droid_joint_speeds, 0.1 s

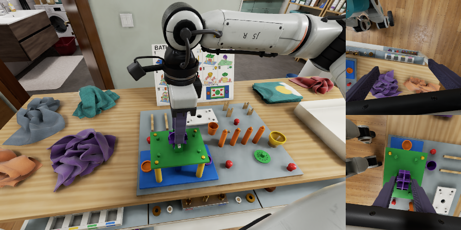R joints 103 43 -89 115 -77 95 0, 394 -161 197, 0 0 -100, 95 -30 0, 42. L joints 141 67 -103 111 -58 115 -131, 330 329 355, 0 0 -100, 0 100 0, 128. Torso joints 386. Base. Head -24 43. Camera 146 -34 521, 67 -30 -68, -41 -91 0

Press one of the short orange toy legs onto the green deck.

[0.20, 0.02, 0.17, -0.11, 0.25, 0.24, -0.07, 0.67, 0.00, 0.00, 0.00, 0.00, 0.00, 0.00, 0.00, 0.00, -0.001, 0.000, 0.000, 0.00, 0.00, 0.00]
